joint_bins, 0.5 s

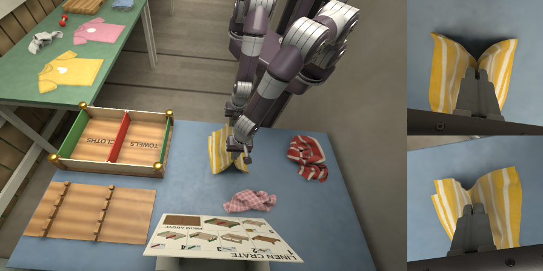R joints -43 25 64 67 0 24 -2, 326 61 928, 0 -1 -100, -72 69 0, 2. L joints 0 40 37 83 0 19 -135, 448 191 929, 0 0 -100, 72 -70 0, 4. Torso joints 853. Base. Camera 831 353 1644, -41 -38 -83, -74 67 6

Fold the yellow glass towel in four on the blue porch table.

128 96 121 149 128 146 128 2 128 100 122 145 128 145 129 0 128 128 128 128
